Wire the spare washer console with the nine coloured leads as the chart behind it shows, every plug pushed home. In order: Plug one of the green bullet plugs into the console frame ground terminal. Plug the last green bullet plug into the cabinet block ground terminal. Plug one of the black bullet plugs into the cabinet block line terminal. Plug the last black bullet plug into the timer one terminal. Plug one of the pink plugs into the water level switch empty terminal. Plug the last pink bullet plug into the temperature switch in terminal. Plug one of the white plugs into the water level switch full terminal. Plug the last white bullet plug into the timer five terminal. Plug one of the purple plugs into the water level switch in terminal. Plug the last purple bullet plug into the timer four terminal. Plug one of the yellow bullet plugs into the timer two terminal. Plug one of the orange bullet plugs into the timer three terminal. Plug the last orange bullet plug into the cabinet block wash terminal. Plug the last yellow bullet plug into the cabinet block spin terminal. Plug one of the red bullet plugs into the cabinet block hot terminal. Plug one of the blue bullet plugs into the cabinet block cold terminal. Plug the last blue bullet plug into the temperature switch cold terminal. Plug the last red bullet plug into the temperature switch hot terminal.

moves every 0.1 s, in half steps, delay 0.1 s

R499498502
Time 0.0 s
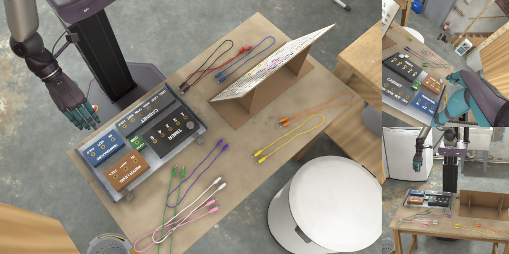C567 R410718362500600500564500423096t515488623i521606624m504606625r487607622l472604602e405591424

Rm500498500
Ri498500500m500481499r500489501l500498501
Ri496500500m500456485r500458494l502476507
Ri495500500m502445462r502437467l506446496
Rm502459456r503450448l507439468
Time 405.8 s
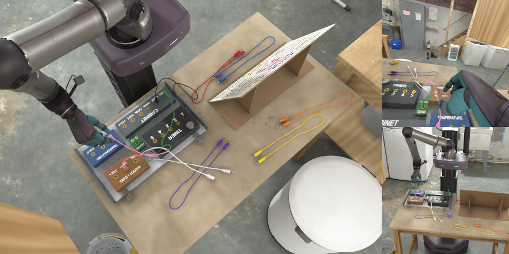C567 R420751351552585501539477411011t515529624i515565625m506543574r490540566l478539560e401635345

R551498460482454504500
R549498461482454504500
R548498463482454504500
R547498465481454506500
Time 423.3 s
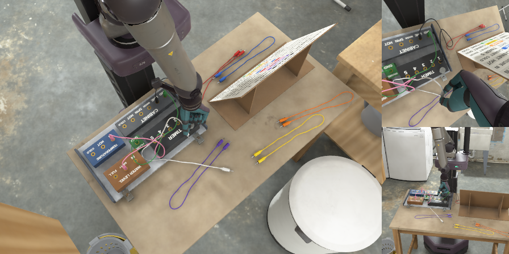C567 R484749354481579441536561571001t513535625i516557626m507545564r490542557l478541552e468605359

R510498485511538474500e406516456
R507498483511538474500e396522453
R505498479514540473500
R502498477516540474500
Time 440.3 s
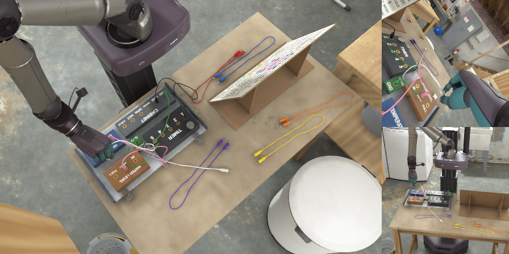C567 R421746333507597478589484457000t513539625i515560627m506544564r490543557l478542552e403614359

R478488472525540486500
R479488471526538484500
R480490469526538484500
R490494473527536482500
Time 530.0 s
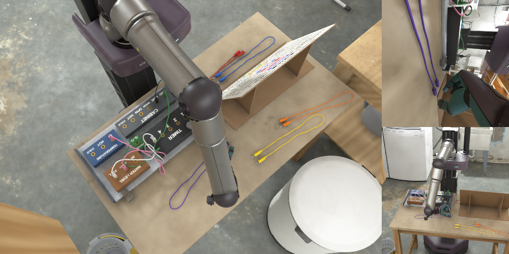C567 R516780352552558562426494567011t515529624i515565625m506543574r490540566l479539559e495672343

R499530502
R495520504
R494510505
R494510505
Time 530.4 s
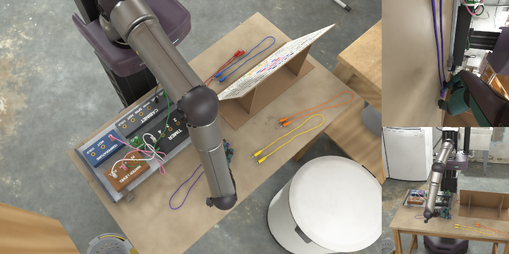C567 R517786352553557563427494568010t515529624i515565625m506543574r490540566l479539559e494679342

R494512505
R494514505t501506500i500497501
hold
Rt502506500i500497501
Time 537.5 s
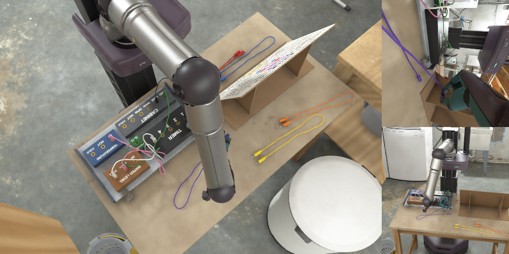C567 R514760352555559559428498569000t514538625i515560626m506544563r490543556l478542551e494653344

R470464498460512487500t502509497i502491497r500500499
R466478496458512487500l500500501
R463486496455512488500t501509497m500500501r500500501
R460492494454510489500t501511496i501489496r500501500
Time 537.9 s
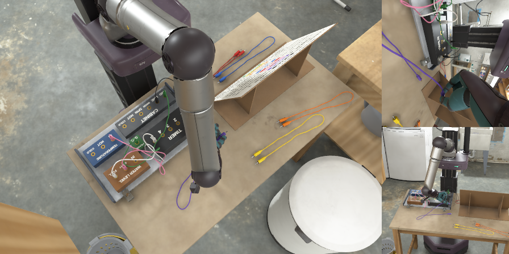C567 R510754351563566541434519572000t514538625i516560626m506544563r490543556l478542551e491634348

R459494493453510494500t501513496i501488496
R457496492452510495500t502514495i502486495m500501500l500500499
R454496492452508498500t502516495i502485495m500501499
R451496493453506501500t503517494i503483494
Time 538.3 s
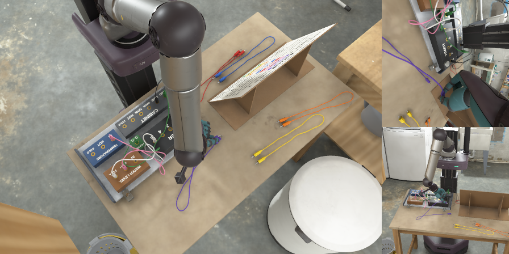C567 R503753348569571518439542567000t513538624i516559626m506545563r490543556l478542551e486622353

R450496491452506505500
R450496491451504507500t502516494
R447496492451504510500
R444496492452502513500
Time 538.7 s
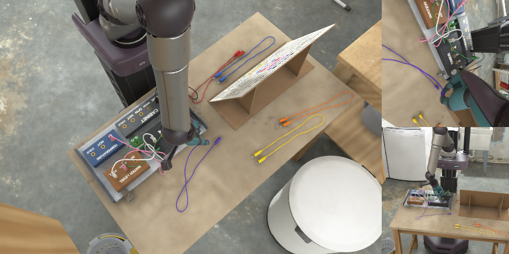C567 R495753346567574496440558555000t513539624i516559626m506545563r490544556l478542551e482613358

R441496493454502516500
R440496492455500519500
R437498492457500523500t502515495i502484495
R434498493459498527500t503516494i503483494
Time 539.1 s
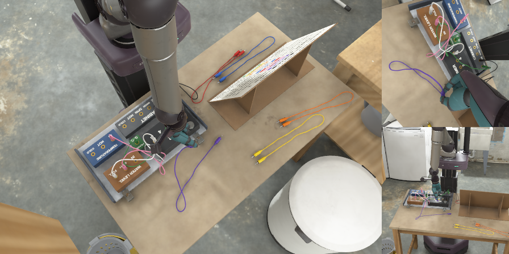C567 R486752343561575475435565539000t513539624i516560626m506545563r490544556l478542551e475608359

R431496493461498531500t502512496i502487496
R433494494462498532500t502510497i501489496
R433494494466496535500t502512496i500487495
R430496495467496536500t502510497i501489496
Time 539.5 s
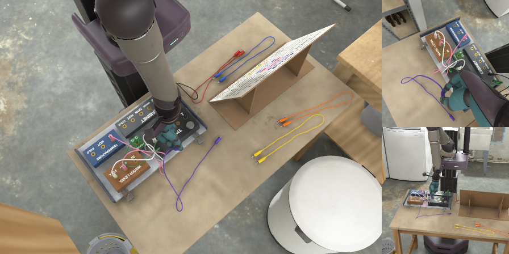C567 R474752341548578459423560524000t513538624i516560626m506545562r490544556l478542551e466608354

R429496496471496538500t502512496i502488496
R426496497473496542500t502514495i502486495
R423496497478496545500t503515494i503484494
R422496499482496546500t503517494i503483494
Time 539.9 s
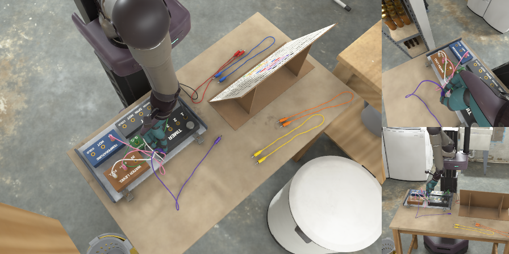C567 R462752340531579447411544512000t513538624i516559626m506545562r490544556l478542551e472613352

R420496499488498548500
R417496500493498549500
R421506501496498547500
R428522501500498542500
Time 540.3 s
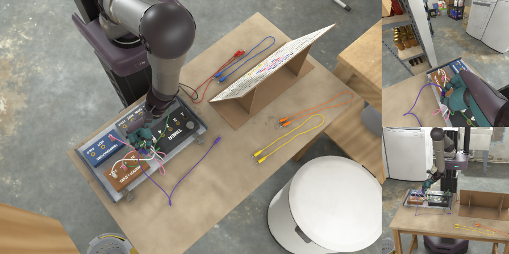C567 R448751340511581442402519508000t513539624i516559626m506545562r490544556l478542551e482621351

R443544501501500533500
R463566501t502514495i502485495
R482572502t501509497i501490497
R493566503t501508498i501492498m500500501
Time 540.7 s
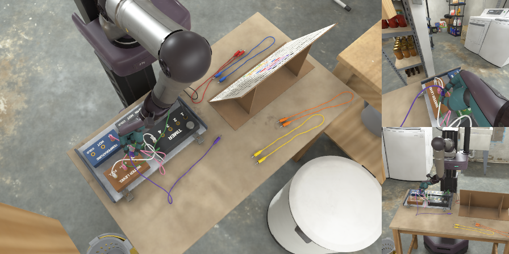C567 R438759339497582442400502507000t513539624i516560626m506545562r490544556l478542551e489635347

R496546502r500499501l501500501
Rm500499501
R499510502t502508497
Rt503509497i502489497m500500501
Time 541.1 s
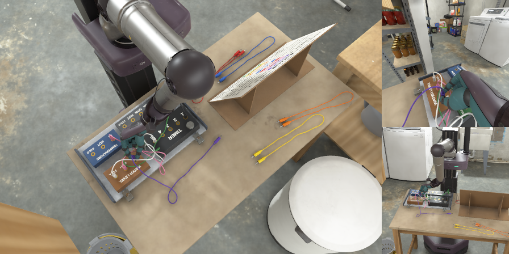C567 R438766340496581442400501508000t513538625i516560626m506545563r490543557l478542551e491646344

hold
hold
hold
hold
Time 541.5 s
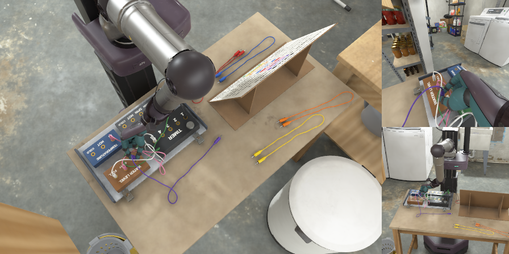C567 R438767340497582442400501508000t514538625i516560626m506545564r490543557l478542552e491646343

hold
hold
hold
hold
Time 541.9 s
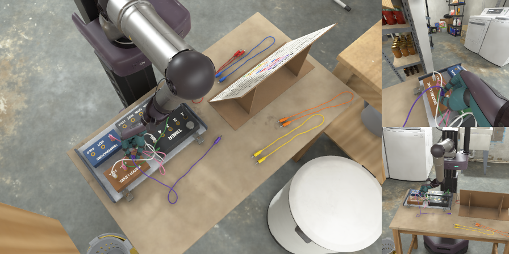C567 R438767340497582442400501508000t514538625i516560626m506545564r490543557l478542552e491646343

hold
hold
hold
hold
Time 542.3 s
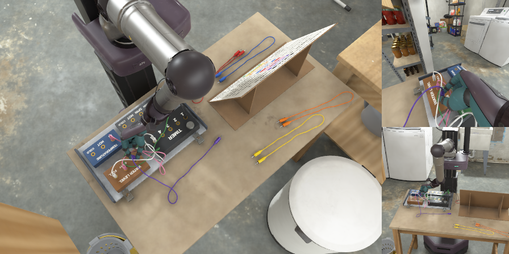C567 R438767340497582442400501508000t514538625i516560626m506545564r490543557l478542552e491646343

hold
hold
hold
hold
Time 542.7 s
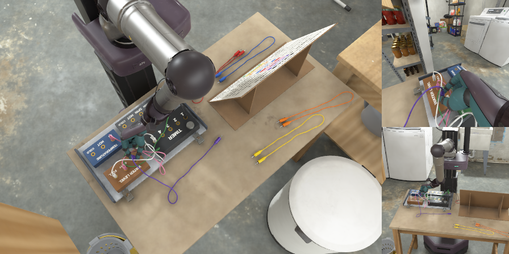C567 R438767340497582442400501508000t514538625i516560626m506545564r490543557l478542552e491646343

hold
hold
hold
hold
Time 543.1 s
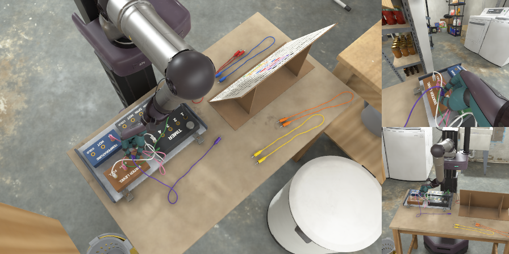C567 R438767340497582442400501508000t514538625i516560626m506545564r490543557l478542552e491646343

hold
hold
hold
hold
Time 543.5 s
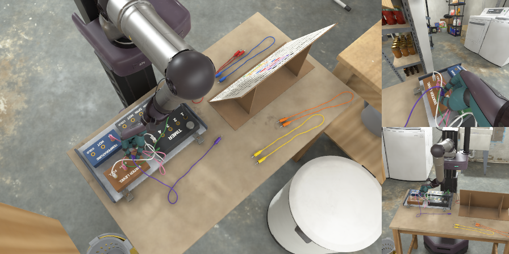C567 R438767340497582442400501508000t514538625i516560626m506545564r490543557l478542552e491646343

hold
hold
R497506500506500499500
R494512501511500498500
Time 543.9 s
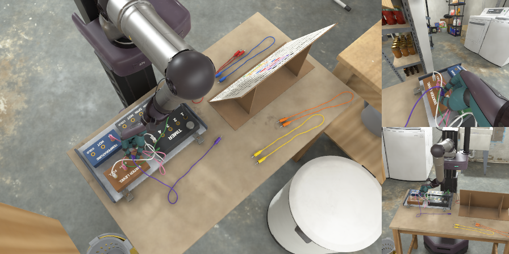C567 R438767340497582442400501508000t514538625i516560626m506545564r490543557l478542552e491646343

R494512501511500498500
R494510501507502497500
R497506500
R497506500
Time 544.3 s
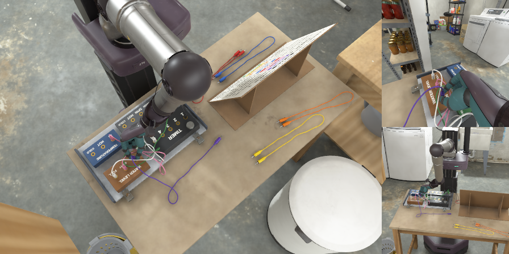C567 R438769340497585447400502508000t514538625i516560626m506545564r490543557l478542552e489646343

hold
hold
hold
hold
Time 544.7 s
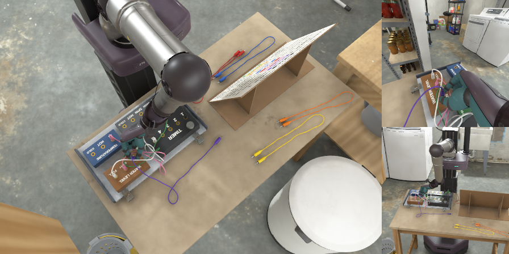C567 R437769340497585447400502509000t514538625i516560626m506545564r490543557l478542552e489646342

R499502502
hold
hold
hold
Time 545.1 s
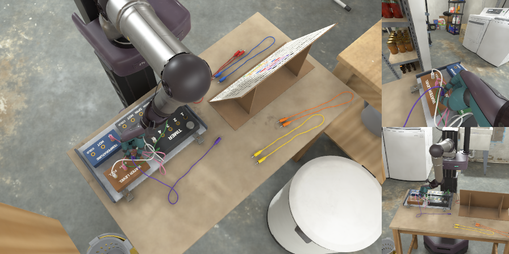C567 R437770340497585447400502509000t514538625i516560626m506545564r490543557l478542552e489647342

R500502500
R500504500
hold
Rt501510497
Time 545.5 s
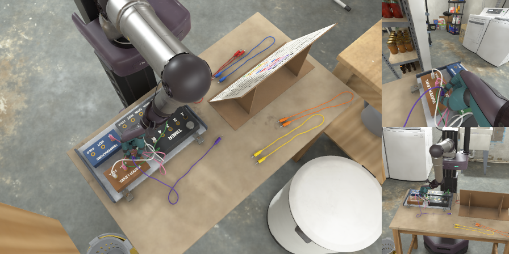C567 R437770340497585447400502509000t514538625i516560626m506545564r490543557l478542552e489647342

hold
Rt502512497i501488496m500500499
Rt502513496i501486495r500500499
Rt502515495i502484494
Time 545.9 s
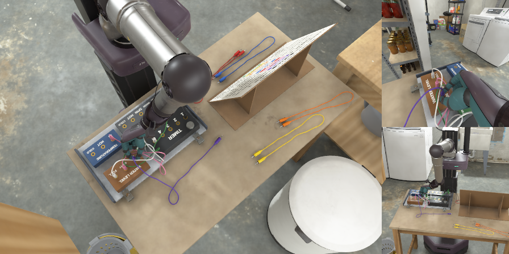C567 R438770340497585447400502509000t514538625i516559626m506545564r490543557l478542552e489647342

Rt503517494i503483494l500500499
Rt503515495i503485495
Rt502510497i501491497
R497502500l500500501
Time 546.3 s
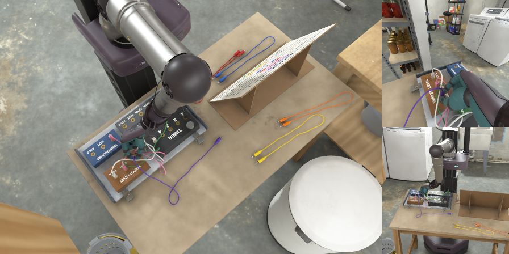C567 R438770340497585447400502509000t514538625i517559626m506545563r490543556l478541551e489647342

hold
Ri502489497m500500501r500500501
R499502502t502512496i502488496r499500500
Rt502514495i502486495m500500499l501500500
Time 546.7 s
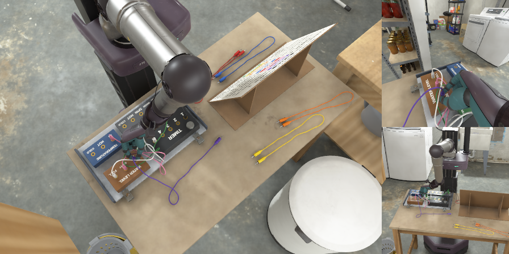C567 R437770340497585447400502509000t514538625i516559626m506545564r490543557l478542552e489647342

Rt502515495i502484495m500500499
Rt503517494i503483494r500501499
Rt502519493i503482493l500500499
hold
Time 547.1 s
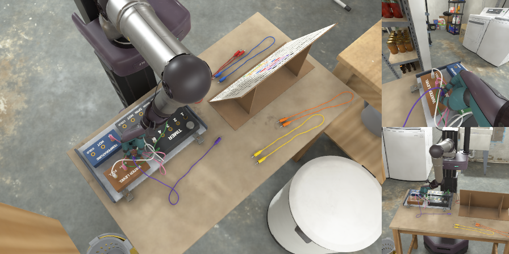C567 R437770340497585447400502509000t514538625i516559626m506545563r490543556l478542551e489647342

hold
R499504502
hold
R499508502
R499508502
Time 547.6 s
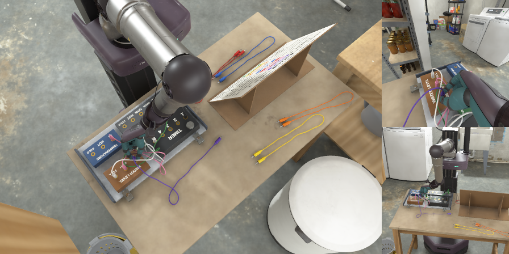C567 R437771340497585447400502509000t514538625i516558626m506545563r490543556l478542551e489648342

R499508502
hold
hold
hold
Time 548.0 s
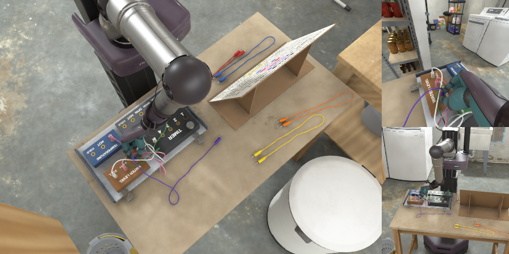C567 R437771340497585447400502509000t514538625i516558626m506545563r490543556l478542551e489649342

R499506502t504526489i505476489
R499508502t504529487i505473487
R500510500i505472487
R502512501
R502514501
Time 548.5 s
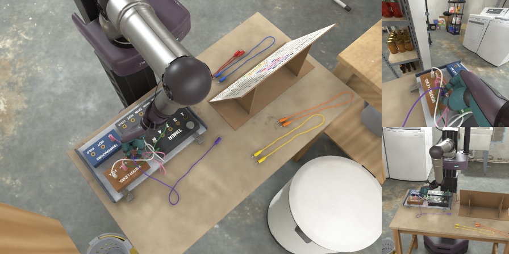C567 R437772340497585447400502509000t514538625i517558626m506545563r490543556l478542551e489649342

R500514500
R500514500
R500514500
R500514500
